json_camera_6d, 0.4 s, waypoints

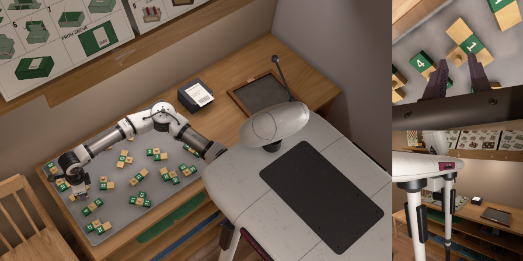R -433 240 1706, -2 57 82, -33 -78 54, 30. Base. Camera 1593, 3 -57 -82
{"arm": {"position": [-0.433, 0.240, 1.706], "rotation": [-0.944, 0.259, -0.204, -0.329, -0.776, 0.537], "gripper": 0.030}, "base": [0.000, 0.000, 0.000]}

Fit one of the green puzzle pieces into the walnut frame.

{"arm": {"position": [-0.433, 0.247, 1.715], "rotation": [-0.942, 0.262, -0.211, -0.335, -0.776, 0.535], "gripper": 0.000}, "base": [0.000, 0.000, 0.000]}
